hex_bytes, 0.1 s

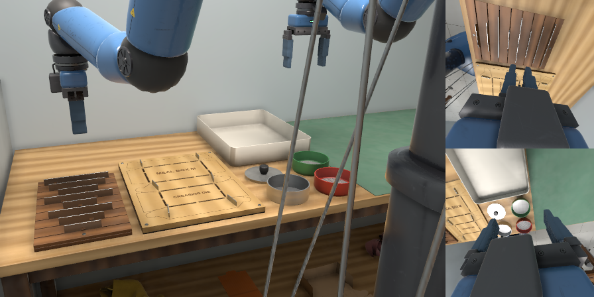R 223 182 1155, 0 100 0, 94 0 33, 94. L -303 277 866, 0 100 0, -33 0 94, 18. Base. Camera 446, 0 35 94, 100 -1 0

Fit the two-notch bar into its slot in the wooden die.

8037FE85E8008008000008067FE856800800800CEE800800800
